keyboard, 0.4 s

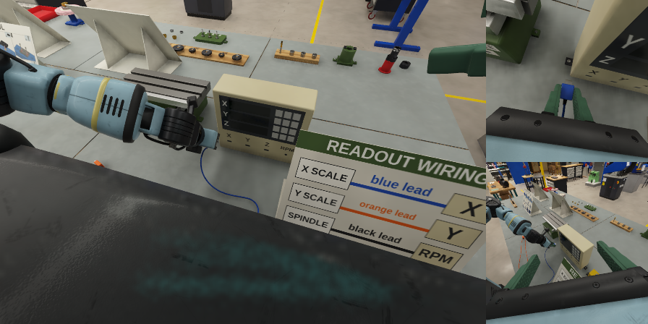R 223 82 219, -55 44 71, 73 -16 66, 110. L -110 488 442, 16 82 55, 96 0 -29, 23. Base. Head 17 54. Camera 575, 0 80 59, 100 0 0

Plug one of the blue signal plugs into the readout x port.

L> d28 f18 x23
